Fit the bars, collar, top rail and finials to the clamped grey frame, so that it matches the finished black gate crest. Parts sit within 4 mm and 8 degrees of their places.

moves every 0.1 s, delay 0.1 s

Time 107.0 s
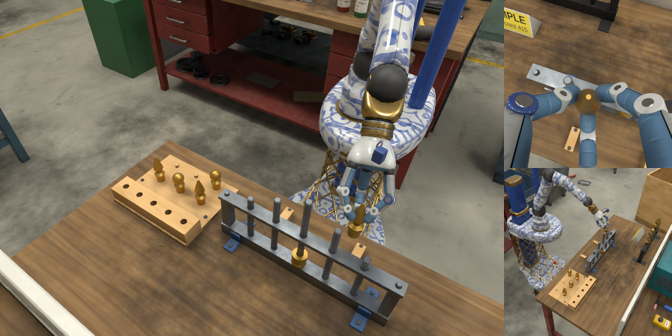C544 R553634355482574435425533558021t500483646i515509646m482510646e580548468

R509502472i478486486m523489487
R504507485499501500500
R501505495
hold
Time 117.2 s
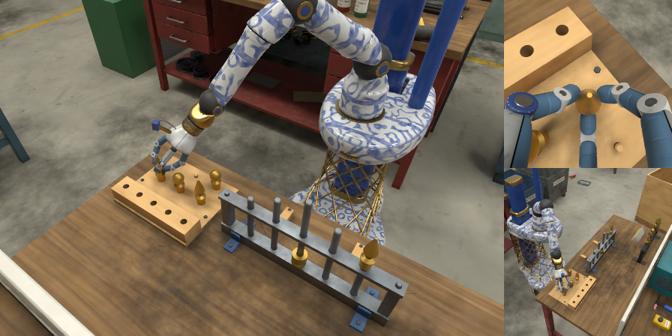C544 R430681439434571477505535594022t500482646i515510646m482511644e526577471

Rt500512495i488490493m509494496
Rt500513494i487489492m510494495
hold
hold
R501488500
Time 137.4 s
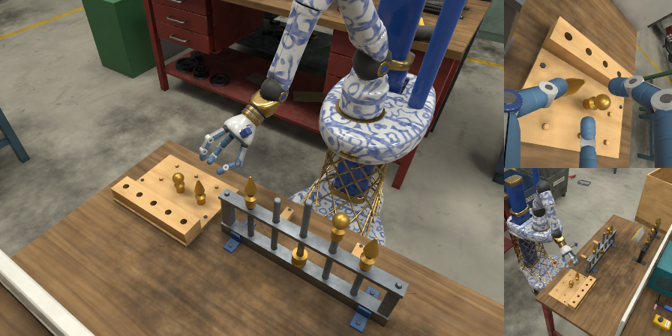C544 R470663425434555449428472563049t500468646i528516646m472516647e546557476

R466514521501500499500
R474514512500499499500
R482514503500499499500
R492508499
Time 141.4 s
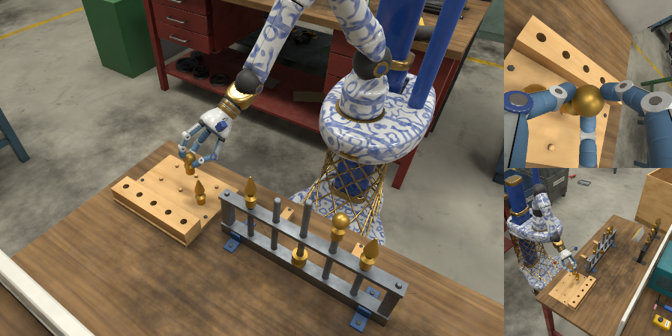C544 R460656422437557447424472559027t500478646i519512646m483510646e542558481

R542468484500495499500
R542470483500495500500
R542471481500495500500
R542472479500495499500
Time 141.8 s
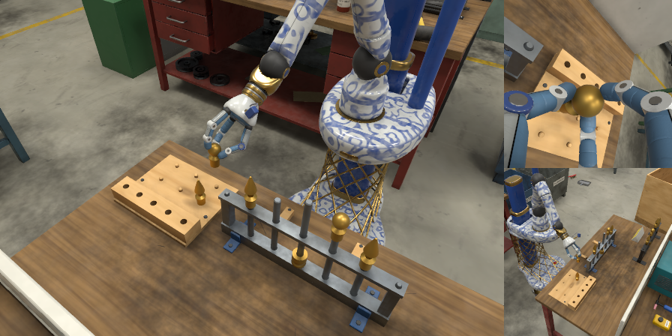C544 R478642415442557443420472553027t500478646i519512646m483510646e559549485

R540474475500495499500
R538476471500495499500
R537479466500495500500
R533482464500495500500
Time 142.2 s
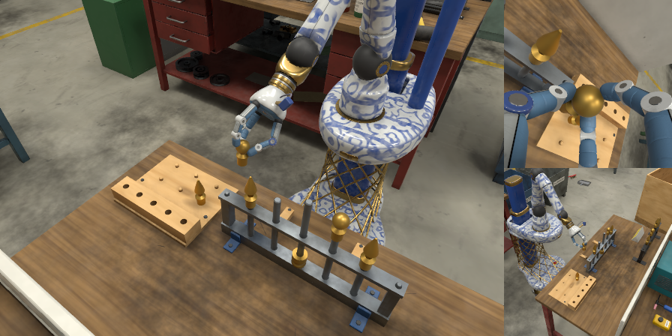C544 R496631403446558439416473547027t500478646i519512646m483510646e574544487

R528486462500496499500
R524489462500497500500
R522493461500496500500
R521497460500496500500
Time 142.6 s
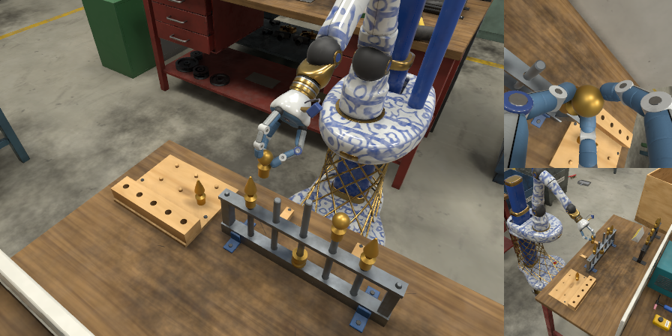C544 R508625387451558436413473542027t500478646i519512646m483510646e579544484

R515502468500497500500
R510508480
R504508492499499500500t500514494m515492493e491502495
R502503498e492501501
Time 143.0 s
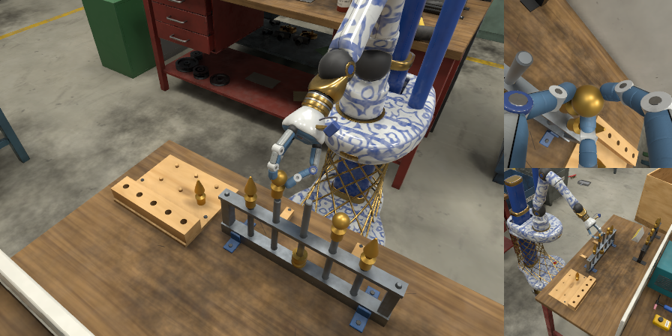C544 R514628375453559434412473538027t500478646i519512646m483510646e581546474

Re497500502
hold
hold
hold
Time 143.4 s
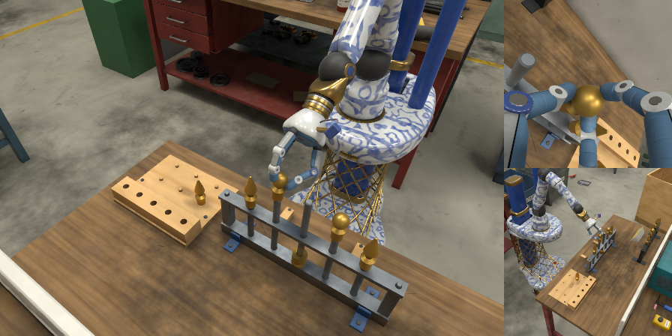C544 R514628375454558433412473538027t500478646i519512646m483510646e578546475

R500499500500500499500
R500500500
R499501500500500499500
R499500500500500498500
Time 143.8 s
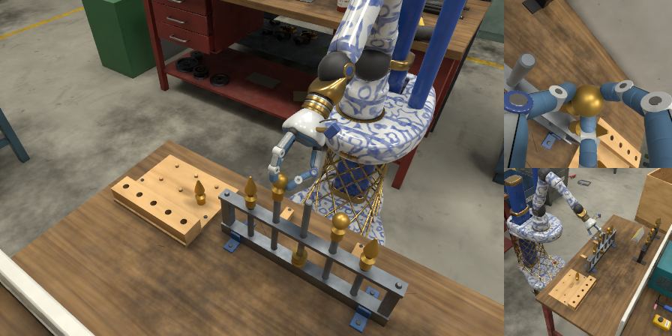C544 R514628375454559433411474538027t500478646i519512646m483510646e578546475

R499500501500500498500
R500500501500500498500
R500501500
R500502500
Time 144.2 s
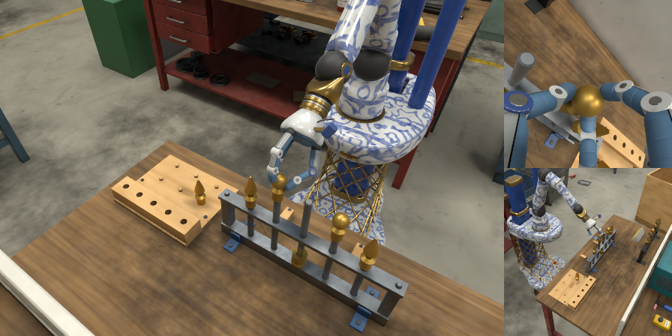C544 R514629375456560434411477538027t500478646i519512646m483510646e577546475

R500502501
R500502500
R500503500
R500504500
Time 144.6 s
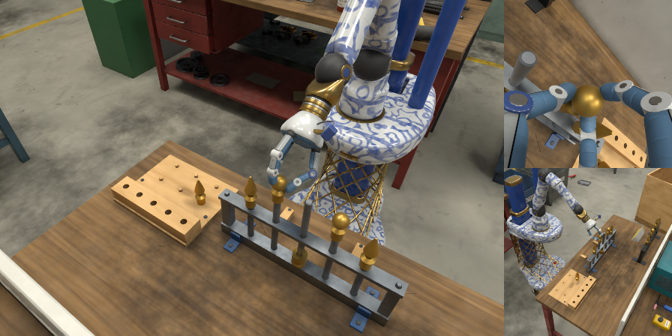C544 R514630375456560434411477538027t500478646i519512646m483510646e576547475

R501504501
R500504501
R500504500
R500504500500500499500
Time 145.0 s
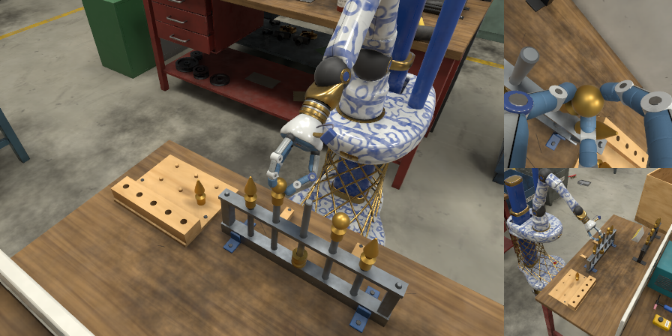C544 R514632375456560434411477538027t500478646i519512646m483510646e575547474

R500504500
R500504501
R501505501
R500505500
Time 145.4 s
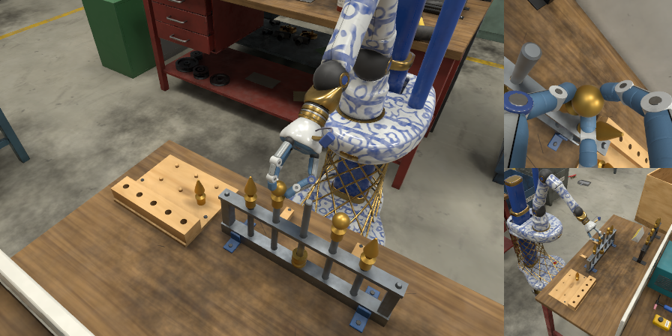C544 R514634375456561434410478538027t500478646i519512646m483510646e573547474

R500503500
hold
hold
hold
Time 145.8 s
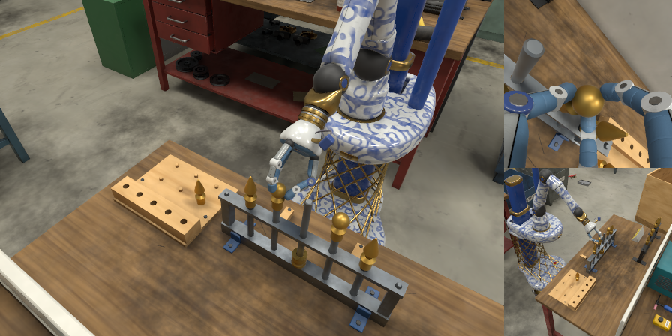C544 R514636375456561434410478538027t500478646i519512646m483510646e572548473

Rt499513494i486492494m514492493
R500500500t500507497i493496497m507496497
Rt500499500i500499500m500500501
Ri501500500m499500500
Rt500498500i501501500m499501500
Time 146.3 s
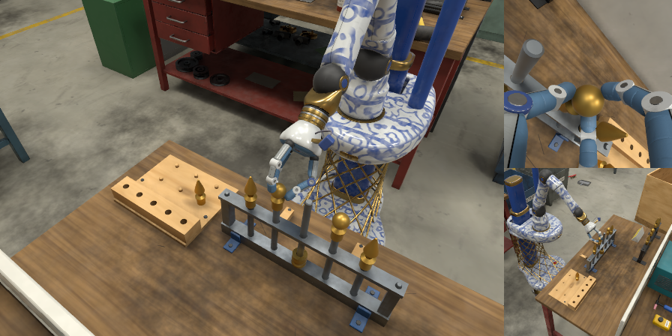C544 R514636375456561433410478538030t500476646i520512646m482511647e572548473

Rt500498500i501501500m498501500
Rt500497500i502501500m497502500
Ri503501500
Rt500498500i502501500m496502500
hold
Rt500499500i501500500
hold
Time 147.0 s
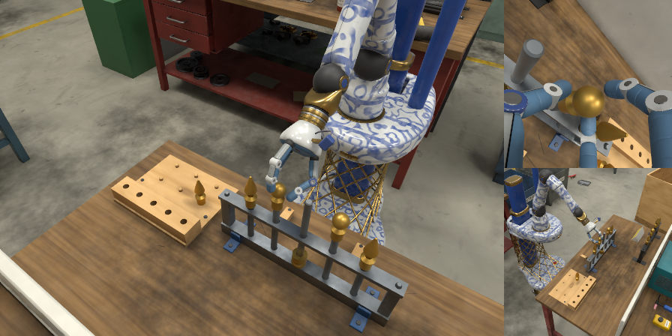C544 R514636375456561434410478538039t500472647i524514646m476514647e572548473

Ri501500500m499500500
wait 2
R504491507t500497500i503502500m497502500
R508482513t500496500i504502500m496502500
R509481515498502500500i503502500
R505486516496505499500
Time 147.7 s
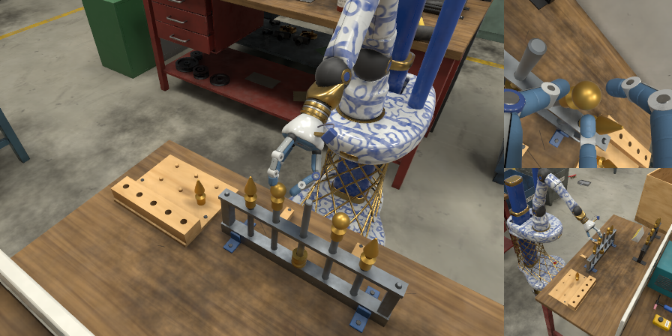C544 R515632377456561433410478538045t500469647i527515646m474515647e576546477

R500490522494508498500
R497492530492510497500
R492498537491512496500
R487505542492514494500
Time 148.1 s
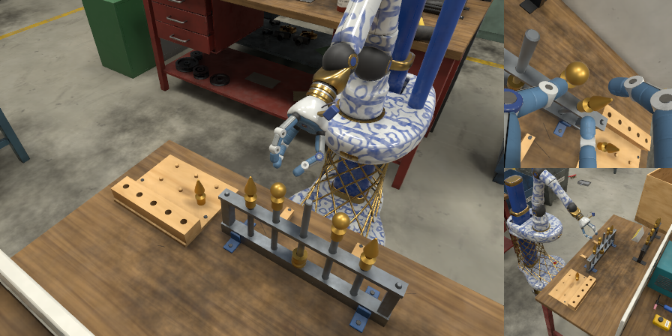C544 R516627387451556433415484550049t500468647i528516646m472516647e581544486

R482512542492515493500
R478518541493515492500
R475525536493515491500
R473529534493515491500
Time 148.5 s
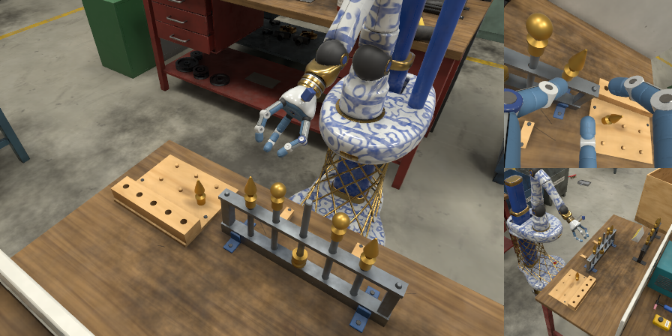C544 R508631406442553438427500568049t500468647i528516646m472516647e584543491

R472532529494515491500
R471535524495515490500
R469537520495515490500
R468538517495515490500
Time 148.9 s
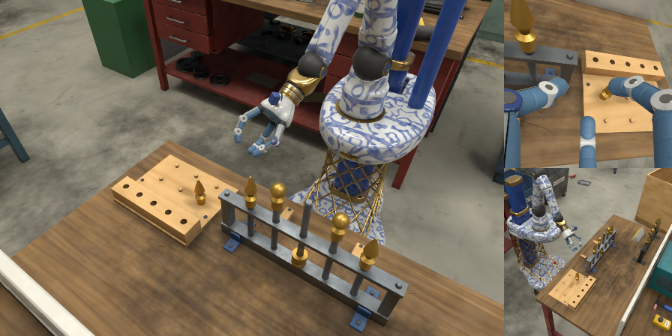C544 R496646419437556446445517582049t500468647i528516646m472516647e573545483

R469537511496514489500e460517483
R469536507497513488500e461519486
R471532502498512488500
R474528497499510488500
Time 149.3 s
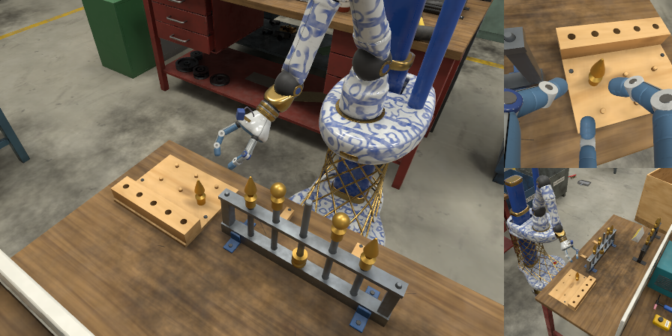C544 R481663425437564456467530590049t500468647i528516646m472516647e556552475

R479520493500507492500
R484513493500504495500
R492507494
hold
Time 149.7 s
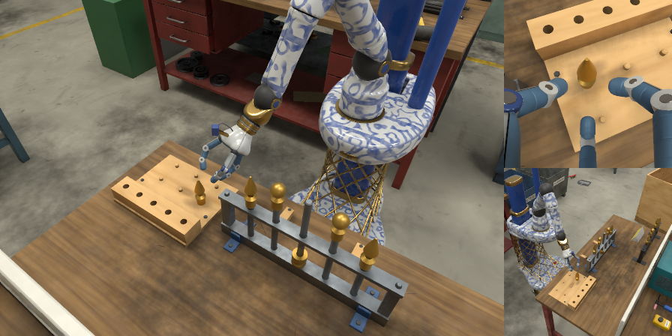C544 R472673423442572462482535592049t500468647i528516646m472516647e546559471

hold
hold
R494504496
R489509492
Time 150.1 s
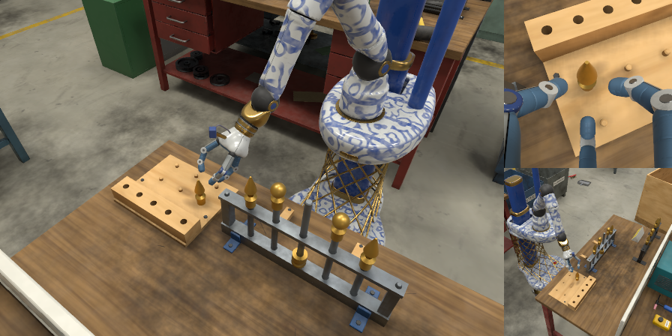C544 R471674422442572462483535592049t500468647i528516646m472516647e545560470

R488512491
R489510492
R489509493
R490508493
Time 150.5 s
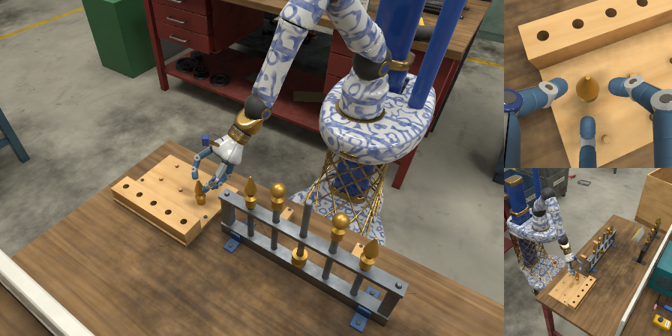C544 R466678419442572462482534592049t500468647i528516646m472516647e540565467

R494505496
hold
hold
hold
